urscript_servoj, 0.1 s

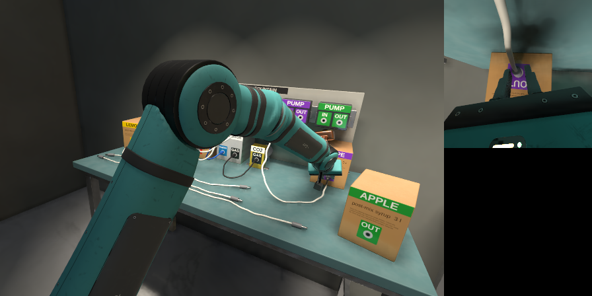R joints 30 25 89 24 15 -47, 929 -476 832, 73 -31 -61, 18 95 -26, 26. Base. Camera 8 -290 1198, 91 26 -31, 30 -95 6
servoj([0.5245, 0.4369, 1.5597, 0.4171, 0.2531, -0.8161])
rq_move(194)
set_base([0.000, 0.000, 0.0000])

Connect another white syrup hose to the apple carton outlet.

servoj([0.5359, 0.3912, 1.6202, 0.4798, 0.2419, -0.8845])
set_base([0.000, 0.000, -0.0002])
